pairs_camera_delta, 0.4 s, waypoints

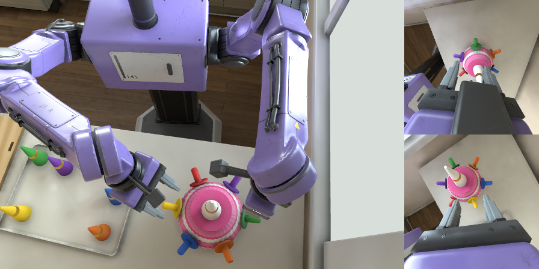R -77 136 642, 42 51 75, -47 83 -30, 53. L 113 127 618, 2 37 93, -44 83 -33, 56. Base. Camera 927, -1 -38 -93

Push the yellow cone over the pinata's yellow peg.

R: position x=-136 y=+14 z=+42 rotation rx=+3.3 ry=-6.9 rz=+2.5 | L: position x=-72 y=+7 z=+0 rotation rx=-0.2 ry=-8.2 rz=-20.4 | base forward=+0 left=+0 turn_left=+0.0
